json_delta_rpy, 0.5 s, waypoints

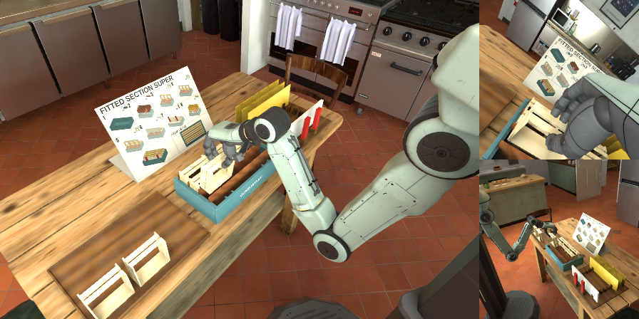R 492 271 220, 16 9 -98, 85 50 18, 28, tips 20 31 149, 31 78 150, 9 79 150, -13 50 69. Base. Camera -170 447 871, 68 -25 -69, -32 -95 2

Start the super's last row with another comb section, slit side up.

{"arm": {"position": {"x": -3.4, "y": -2.6, "z": -6.6}, "rotation": {"roll": 0.1, "pitch": -0.1, "yaw": 0.0}, "grip": 0.11, "thumb": {"thumb_x": 0.9, "thumb_y": 7.3, "thumb_z": -1.5}, "index": {"index_x": -0.1, "index_y": -4.3, "index_z": -0.9}, "middle": {"middle_x": -0.2, "middle_y": -3.3, "middle_z": -1.0}, "ring": {"ring_x": 0.0, "ring_y": -0.1, "ring_z": 0.8}}}
